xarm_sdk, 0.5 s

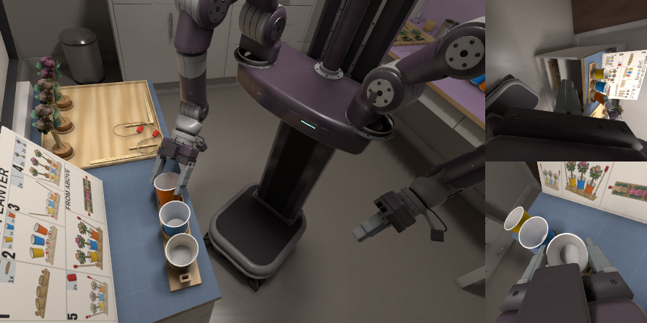R 452 -137 113, 69 26 -68, 21 -97 -16, 72. L 246 327 180, 64 -31 -70, 45 -59 67, 0. Base. Camera 729 242 762, -58 -34 -75, -64 76 15
right.set_servo_cartesian([452.2, -137.5, 112.7, -166.9, -46.1, 2.6])
right.set_gripper_position(655)
left.set_servo_cartesian([246.3, 327.0, 180.3, 136.4, -13.6, 50.1])
left.set_gripper_position(0)
base.move(0.0, 0.0, 0.0)

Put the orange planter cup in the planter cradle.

right.set_servo_cartesian([453.7, -133.7, 94.4, -167.0, -46.1, 2.6])
right.set_gripper_position(651)
left.set_servo_cartesian([246.3, 326.8, 180.2, 136.4, -13.7, 50.1])
